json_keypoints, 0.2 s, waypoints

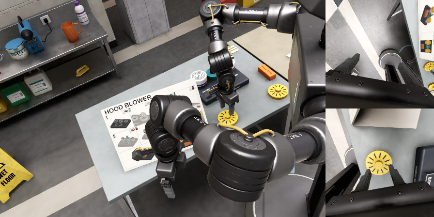R 374 -139 71, 0 0 -100, 71 -71 0, 50. L 480 366 318, 0 0 -100, 0 -100 0, 110. Base. Camera 266 792 1100, 29 -64 -71, -96 -22 -19
{"right": {"points": [374.2, -138.1, 191.0, 349.4, -113.8, 71.0, 398.8, -163.2, 71.1]}, "left": {"points": [480.3, 366.2, 438.1, 480.3, 301.1, 318.2, 480.3, 431.1, 318.1]}, "base": [0.0, 0.0, 0.000]}

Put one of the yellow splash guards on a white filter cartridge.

{"right": {"points": [373.4, -137.8, 184.9, 348.6, -113.3, 64.8, 398.0, -162.8, 64.9]}, "left": {"points": [480.1, 365.4, 438.4, 480.1, 300.4, 318.4, 480.1, 430.4, 318.4]}, "base": [0.1, 0.0, 0.000]}
